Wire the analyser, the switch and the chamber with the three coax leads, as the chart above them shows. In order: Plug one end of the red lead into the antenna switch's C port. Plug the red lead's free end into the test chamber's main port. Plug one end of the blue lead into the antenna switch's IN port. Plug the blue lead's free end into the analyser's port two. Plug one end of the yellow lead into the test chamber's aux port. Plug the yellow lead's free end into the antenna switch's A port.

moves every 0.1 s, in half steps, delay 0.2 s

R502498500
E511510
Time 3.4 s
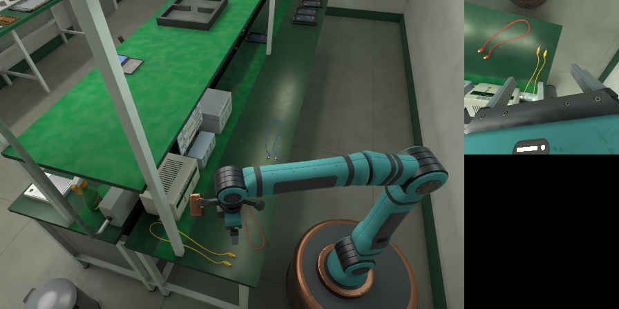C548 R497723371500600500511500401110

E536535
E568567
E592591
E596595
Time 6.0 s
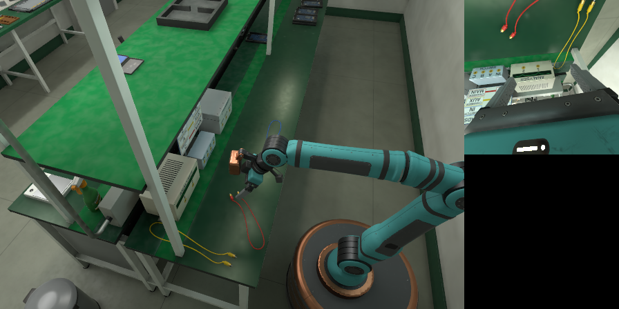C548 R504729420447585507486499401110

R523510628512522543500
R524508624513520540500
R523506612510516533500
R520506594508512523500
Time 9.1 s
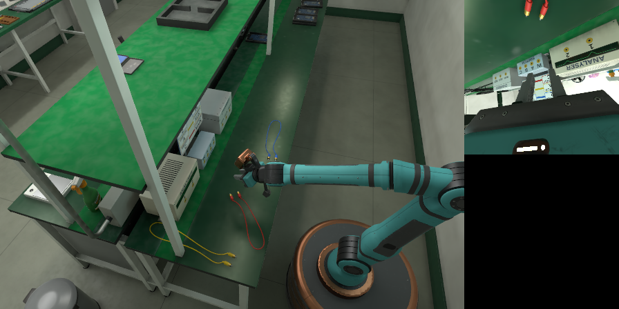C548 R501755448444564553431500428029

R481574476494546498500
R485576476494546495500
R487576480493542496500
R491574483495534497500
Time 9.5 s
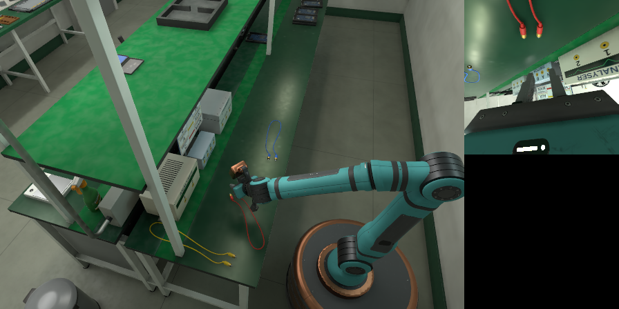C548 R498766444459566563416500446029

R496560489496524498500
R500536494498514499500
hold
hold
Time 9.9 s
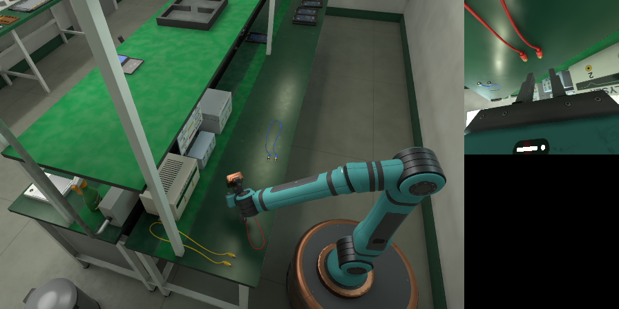C548 R496779441474569568406500465029

hold
hold
R494512511494500498500
R490528522487500495500
R488546528483500494500
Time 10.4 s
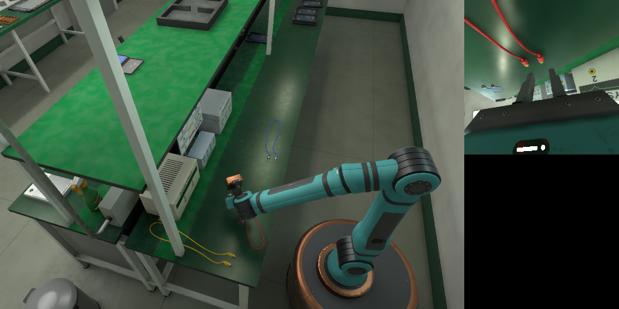C548 R496781441476569568405500467029

R492552525483500494500
R495546515489500496500
R497534508
R501518503
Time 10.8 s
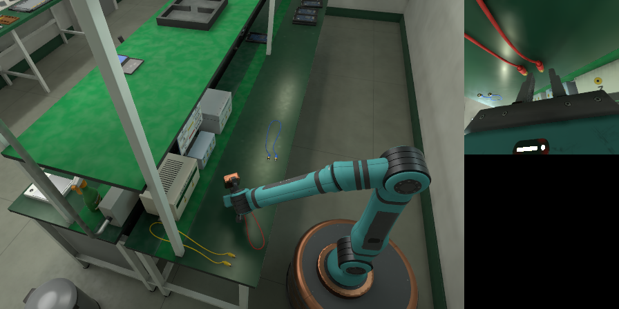C548 R494790446479577561405500467029

hold
hold
R503498499500500500470
hold
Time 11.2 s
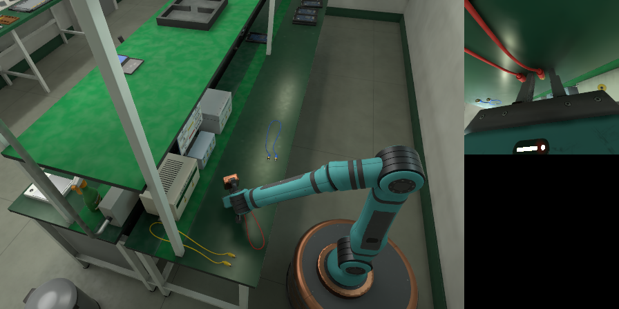C548 R494792446479577560405500467029

hold
R500498500
hold
hold
hold
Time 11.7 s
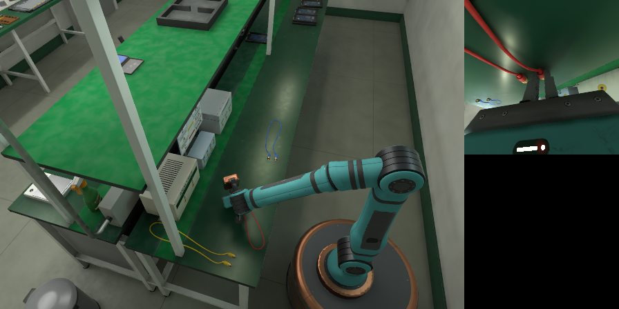C548 R494792446480577560405500467012

R502478507499498502500
R502456520499494502500
R502438549502484501500
R502434579504472501500
R500444605506462502500
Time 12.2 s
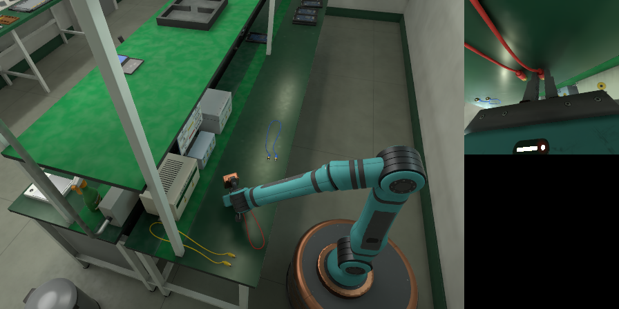C548 R494790447479577560406500466012

R500456620505456504500
R499468625506454505500
R498476622506456506500
R497484610507460505500
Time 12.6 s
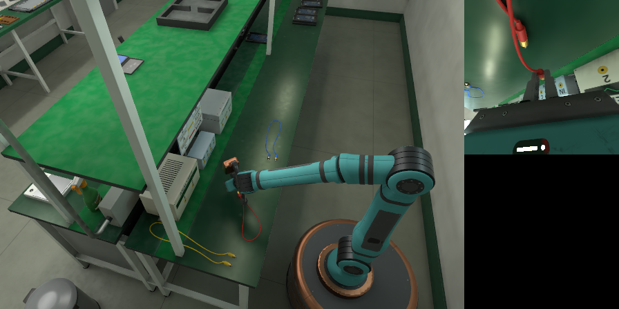C548 R494781463467576556414500449012

R496488592505468504500
R496492580504472504500
R497494572503474503500
R495496571503474503500
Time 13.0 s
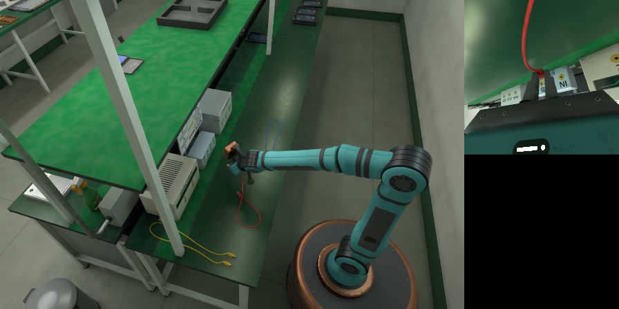C548 R493778482453574548429500430012

R496496568503474503500
R495498566503476503500
R493500568504474502500
R490502573504472502500
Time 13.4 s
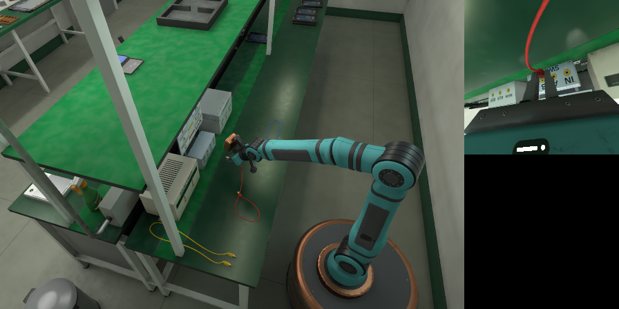C548 R492778494445573541440499420012

R486504581503470505500
R481506586503468505500
R474512591503468505500
R467518584503472505500
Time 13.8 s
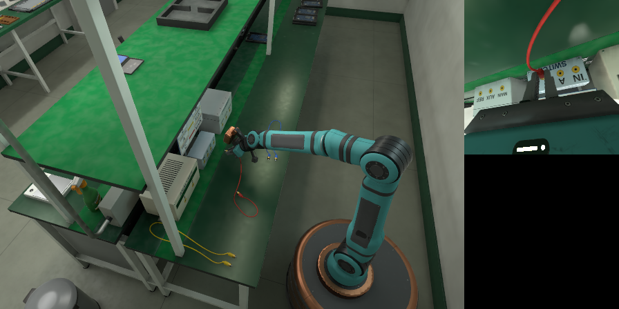C548 R490779506438572533453500412012

R461520568502482504500
R465518545501490502500
R477508520
hold
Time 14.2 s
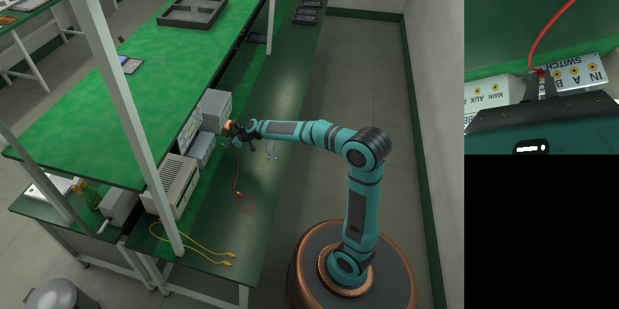C548 R485782521432570523468500405012

hold
hold
hold
R490502503498500492500
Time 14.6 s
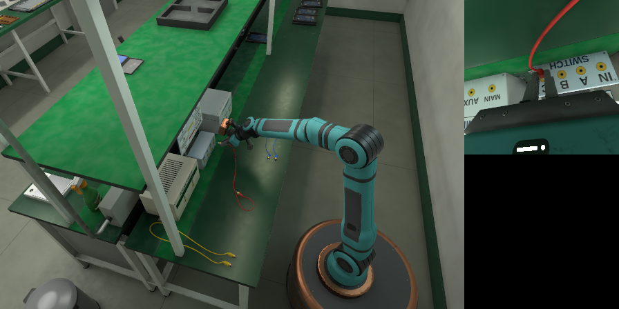C548 R482783524431570522470500405012

R482504508496500487500
R476504510496500487500
R478498509
R483496505
R483494505
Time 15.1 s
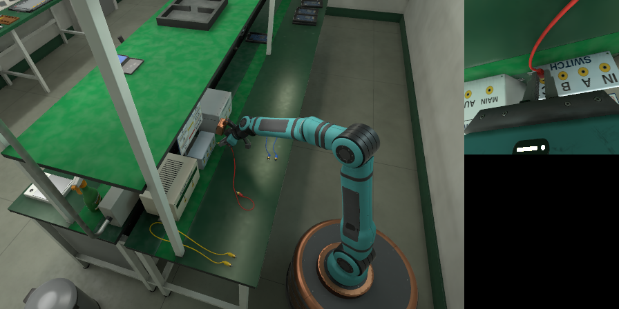C548 R479784525436574520470500405012

R484498503
R482498504
R481498506501500502500
R477500507501500504500
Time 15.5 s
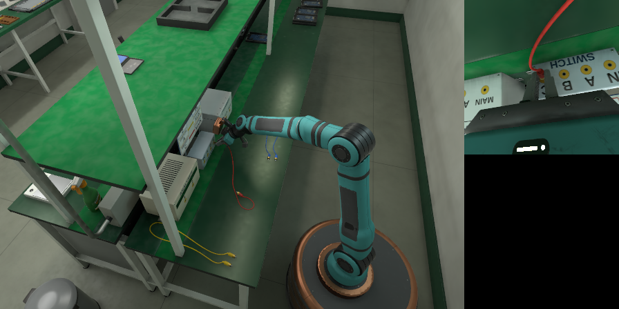C548 R476784526436575520470500405012

R479500507
R487500504
R496498501503500501500
R504496499502500499500
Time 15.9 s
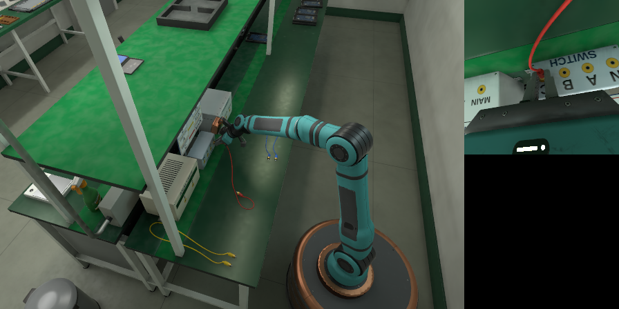C548 R474784527436575520470499405012

R506496498
hold
hold
R501496497500500500518
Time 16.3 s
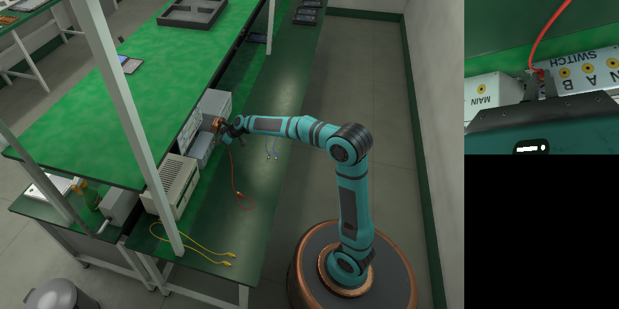C548 R474784527437575520470500405012

hold
hold
hold
hold
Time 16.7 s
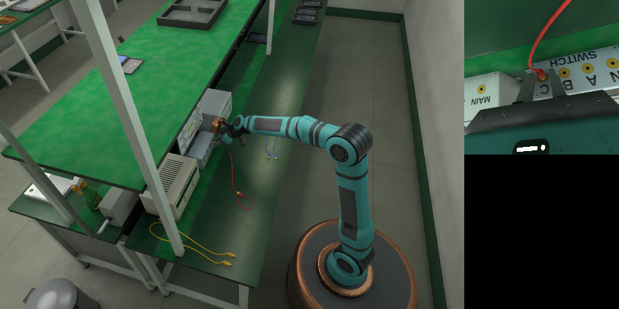C548 R474784526437575520470500405030

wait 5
R515478493
R527460487500502500500
R545442471501508502500
R554438451501516502500
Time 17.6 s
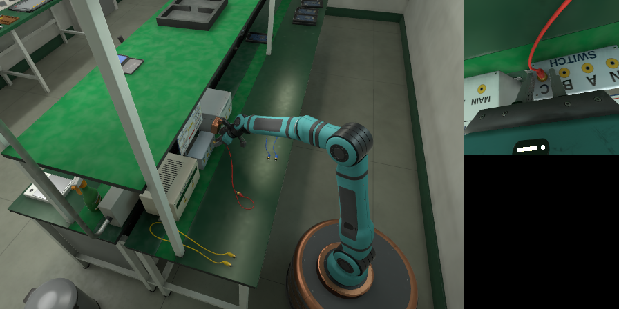C548 R475783526437575520470500405030

R555452423501526502500
R547470400501534502500
R538488392501536502500
R533496396502534504500
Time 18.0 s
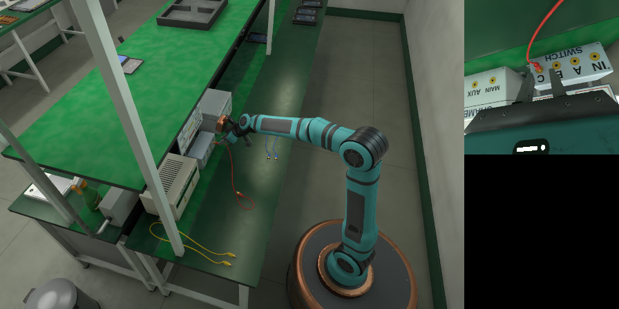C548 R483774517438574527460500408030

R530498404502532504500
R528498411502530503500
R526500416501528502500
R526500417500528500500
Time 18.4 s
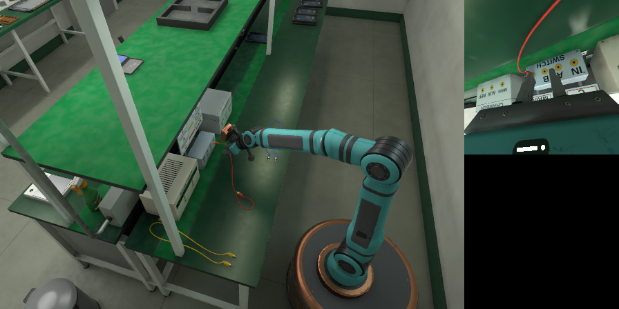C548 R488774502443573538445500417030

R525502416500528500500
R526502417501528502500
R529502408503532503500
R532504397503536503500
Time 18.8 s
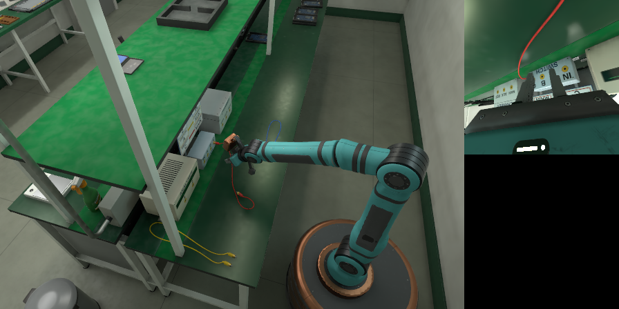C548 R492774488450573547432500427030

R535504386503540503500
R537506381503540503500
R536510381503540502500
R536514383502540501500
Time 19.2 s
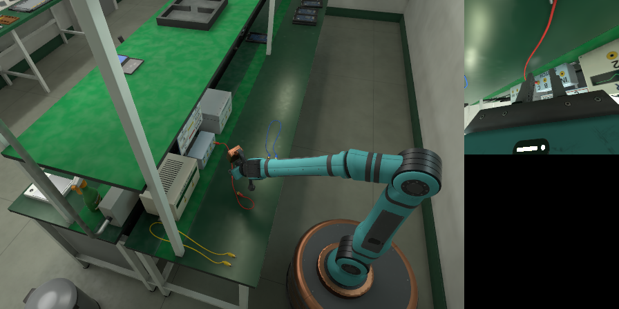C548 R498775468461571559417500444030

R532520397502534501500
R526526413500524500500
R518524440500514500500
R510516468
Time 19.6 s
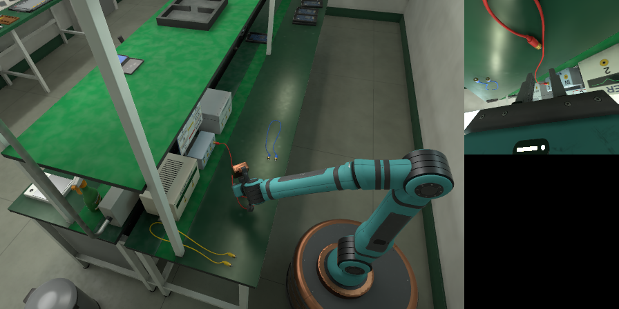C548 R503778449473569567407500463030

hold
hold
hold
hold
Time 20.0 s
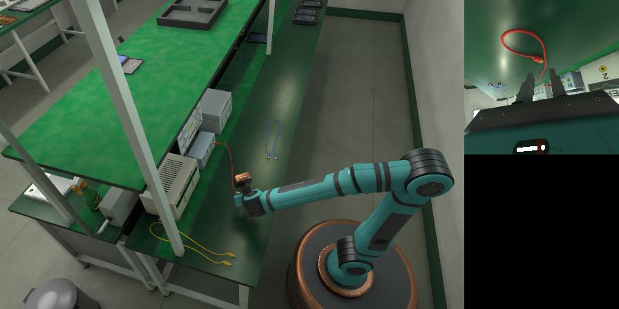C548 R505781444476569568406500467030

hold
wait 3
R501504509500488500491
R501510515500478500500
R501516522500464500500
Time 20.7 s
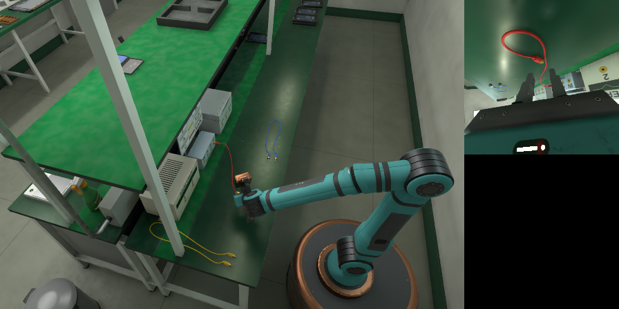C548 R505781444476569568406500467026

R499520519500458500500
R498522519500454500500
R499524515499454502500
R498526511499456502500
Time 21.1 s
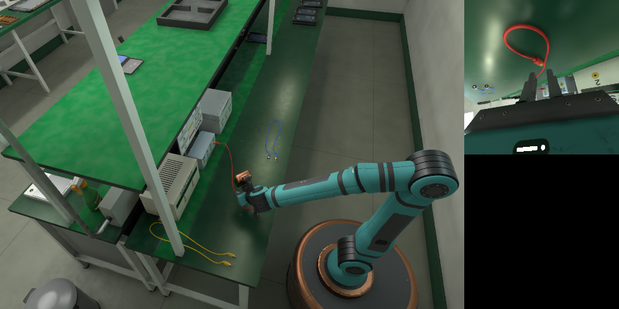C548 R505784447464570562414501449021

R500528507499464502500
R500528506500476500500
R502526504
R501518501
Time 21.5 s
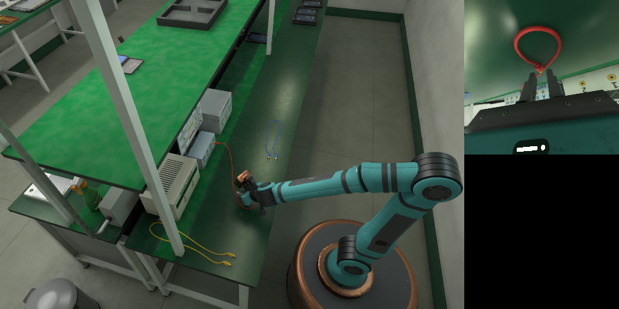C548 R504789449450570551429500430021

hold
hold
R503500500500500500479
hold
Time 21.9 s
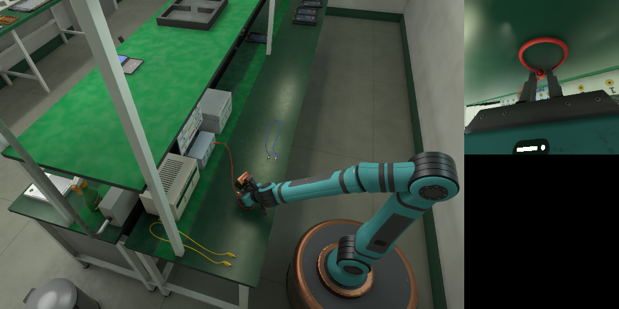C548 R504792450448570549431500428021

hold
R501498501
hold
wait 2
R503478511
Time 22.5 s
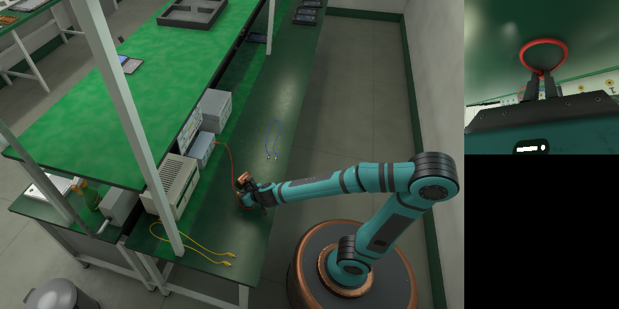C548 R504792450448570549431500427012

R502458528500498500500
R503444558501494501500
R501444582501492501500
R502454593501490501500
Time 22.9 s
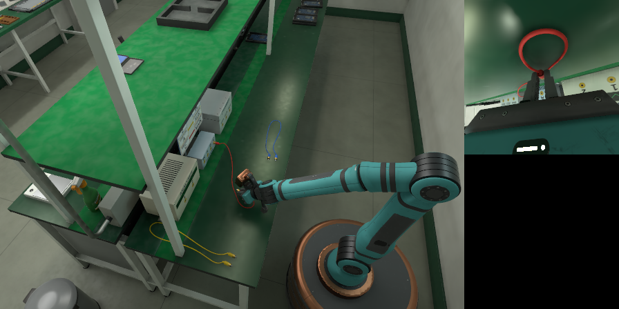C548 R504789452448570549432500427012

R502464592500490500500
R503474585500490500500
R502478582501490502500
R502484581501490502500
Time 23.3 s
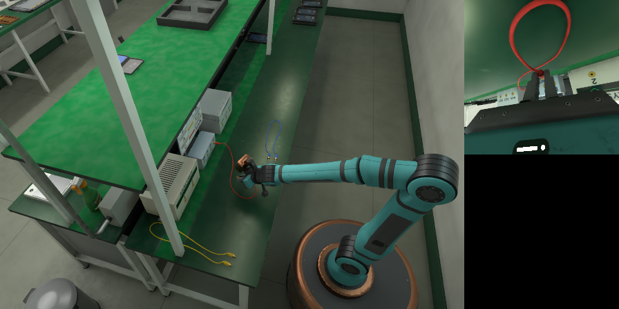C548 R504782467445570546436500423012

R501484581501490502500
R502488582500488500500
R502488589502488499500
R501490596502488499500
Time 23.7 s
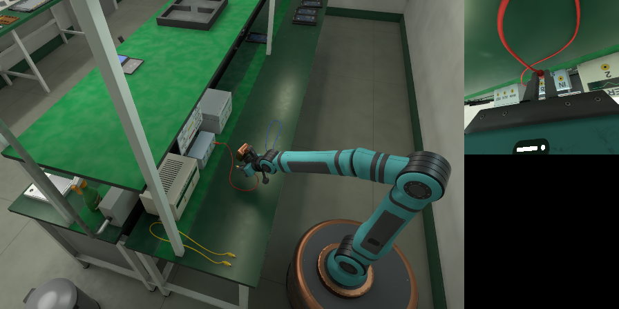C548 R504779481442570542440499420012

R498492606501486502500
R497494620501484502500
R496496631501482502500
R494496637503482501500
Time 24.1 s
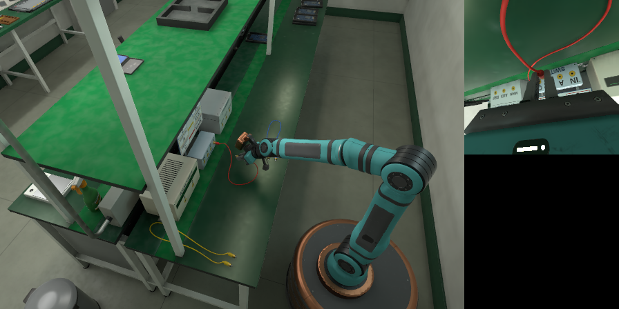C548 R504778500439570537448500415012

R492498638501482502500
R491502639500484500500
R487506639500482500500
R483508636502482499500
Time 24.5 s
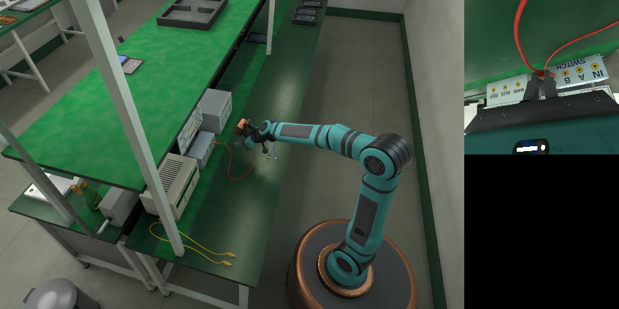C548 R502778521435570531456500410012

R480510633503484501500
R475514625501486502500
R469518610501490502500
R464520585
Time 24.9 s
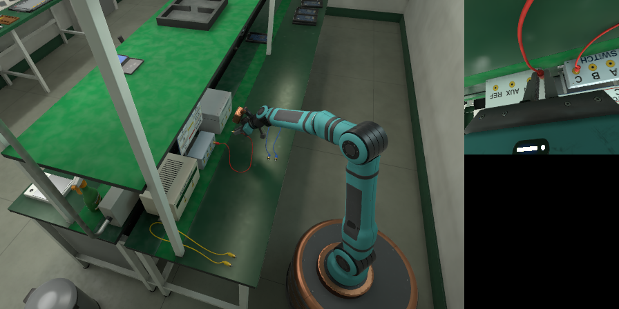C548 R499780544433570525466500406012

R466518556503496501500
R478510528
hold
R499496503500500500500
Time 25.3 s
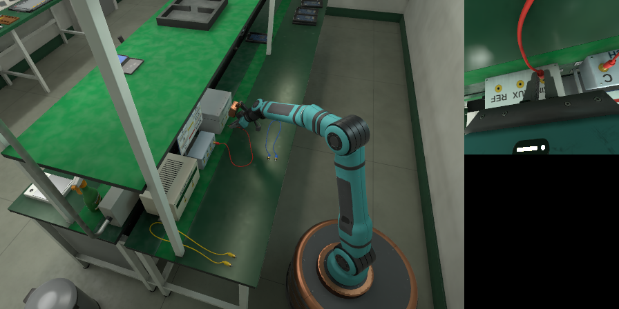C548 R493784559431569522470500405012

hold
R501496497
hold
R497496497
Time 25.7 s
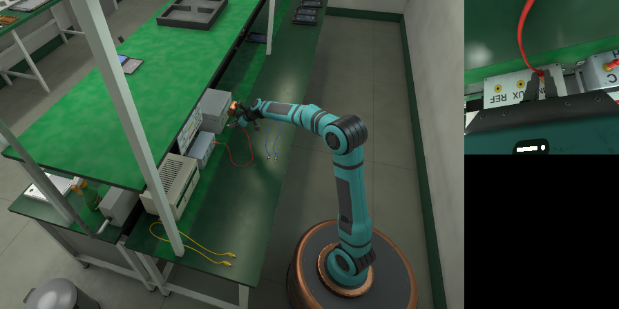C548 R492784560431569522470500405012

R489494499
R481492500
R478494503
R480494504
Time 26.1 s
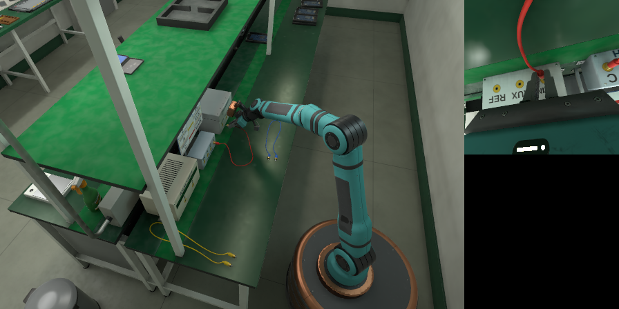C548 R491784559431570522470500405012

R483496505
R485496505
R482498504501500502500
R480500504
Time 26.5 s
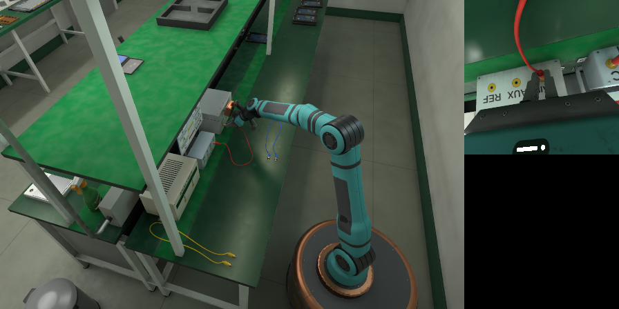C548 R488784560431570522470500405012

R478502505501500504500
R479502507
hold
R494500500
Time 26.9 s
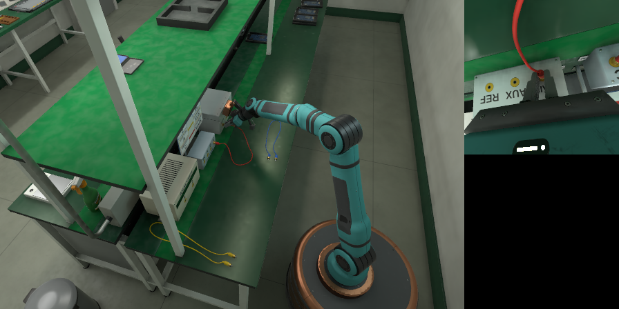C548 R485784561431569522470500405011

R503496497500500500500
R507496496
hold
hold
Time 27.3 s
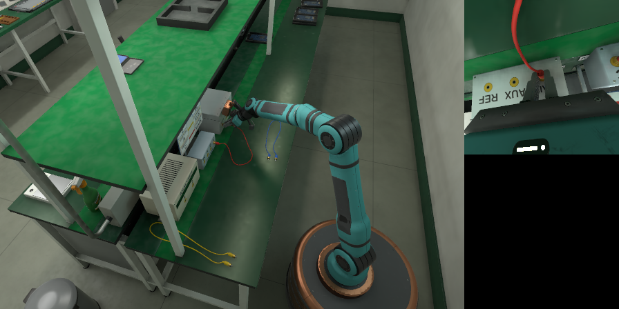C548 R485784561431569522469500405011

R503496497499498498518
R501496496
hold
R502496499500500500500
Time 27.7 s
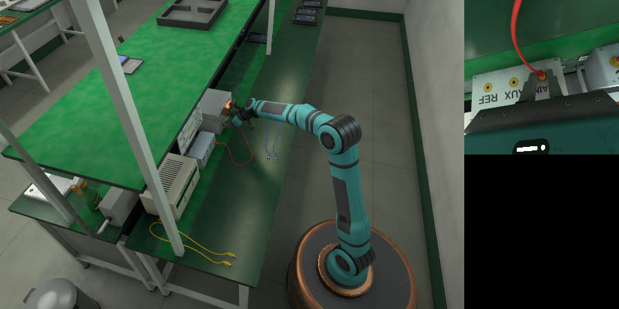C548 R485784561431569522470500405029

R502496499
hold
hold
hold
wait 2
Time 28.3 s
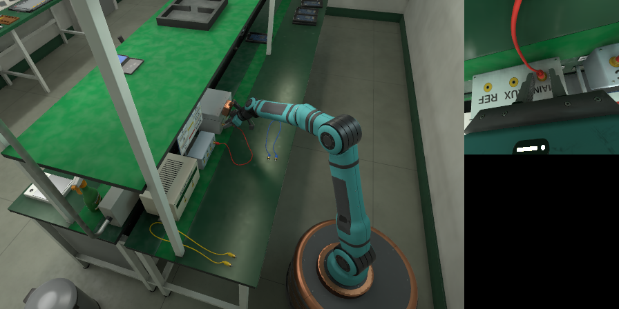C548 R485784561432570522470500405029

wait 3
R517478493
R533460485500496500500
R548448474500486500500
R554454466499474498500
R555466461499462498500
R555476457500454498500
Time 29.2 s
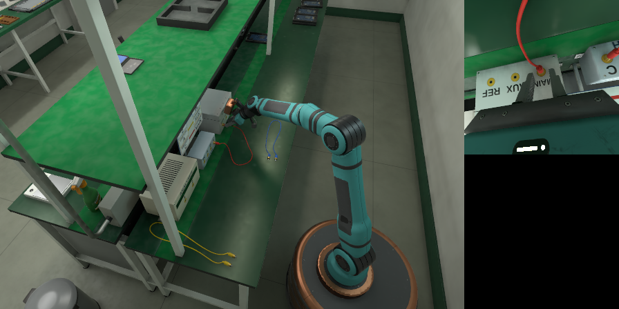C548 R489779559431570520472500404029

R555484455500450498500
R555488451500450496500
R554492452500450496500
R555494450498450496500
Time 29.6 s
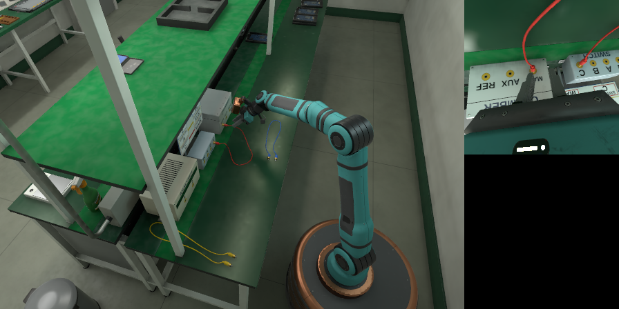C548 R498775552429570504496501400029

R555496451498448496500
R555498451499448496500
R555498452501448496500
R556500451501448498500
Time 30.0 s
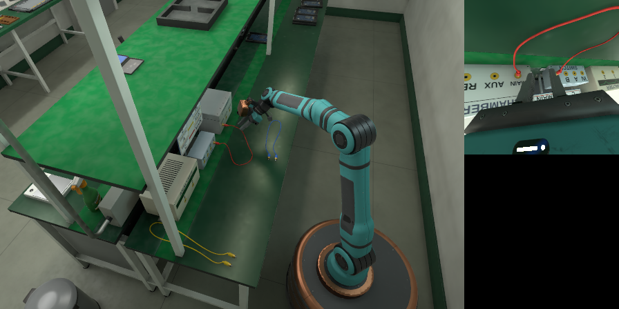C548 R507774544433572483524500403029

R557500452501450498500
R559502451501450498500
R558502451502450497500
R558502453502448497500
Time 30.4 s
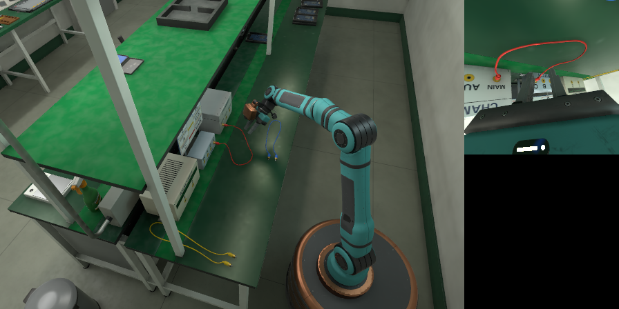C548 R517774536441573465552501414029

R558504454501448496500
R560504455501448496500
R559506455502448496500
R558506455503448498500
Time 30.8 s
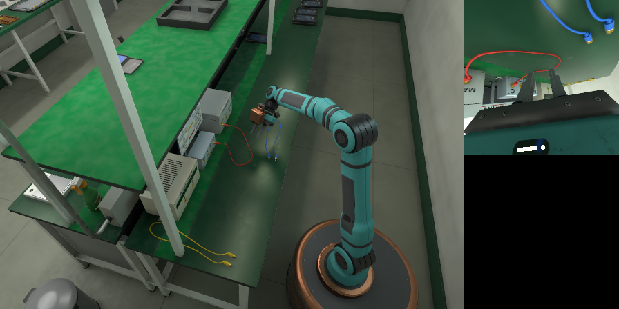C548 R526775529455575451574501433029

R559508456502448499500
R560512455502450499500
R558520458501456497500
R552526461501464497500
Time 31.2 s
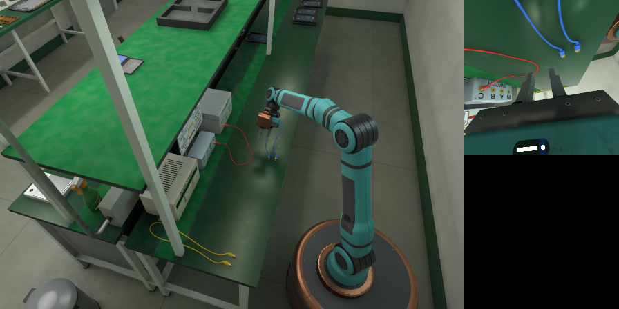C548 R536777521472576441591501458029

R536522474501476497500
hold
hold
hold
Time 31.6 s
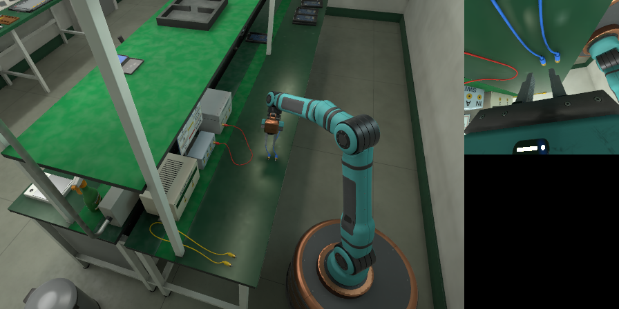C548 R544781515486577437598500479029

hold
R498510482494500501500
R493524467488500502500
R492542459484500503500
